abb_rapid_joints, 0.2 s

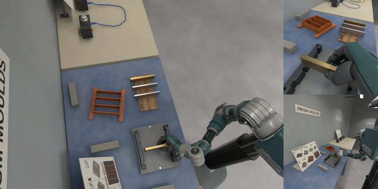R joints -21 12 -6 124 -43 -96 124, 346 -324 118, 50 -24 -83, -35 -93 6, 8, tips 16 35 124, 21 59 125, 4 58 125, -12 56 122, -27 63 109. Torso joints 886. Base. Camera 645 -264 1294, -32 -28 -91, -78 61 8
MoveAbsJ [-20.6,11.7,-5.7,124.4,-42.7,-95.8,124.1], vmax, fine, tool0;
g_MoveTo 8.3;
Set_thumb [16.3,35.1,123.9];
Set_index [21.5,59.0,125.2];
Set_middle [3.8,57.8,125.1];
Set_ring [-12.0,56.2,121.8];
Set_little [-27.2,63.2,108.7];
Set_torso [885.8];
Set_base [0.0,0.0,0.0];

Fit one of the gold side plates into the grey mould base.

MoveAbsJ [-16.3,8.6,-11.3,120.9,-46.9,-97.9,124.5], vmax, fine, tool0;
g_MoveTo 0.0;
Set_thumb [17.8,58.6,114.1];
Set_index [20.2,46.5,120.4];
Set_middle [4.5,50.9,122.5];
Set_ring [-11.8,52.9,120.4];
Set_little [-27.4,64.0,108.7];
Set_base [-0.1,-0.1,0.0];
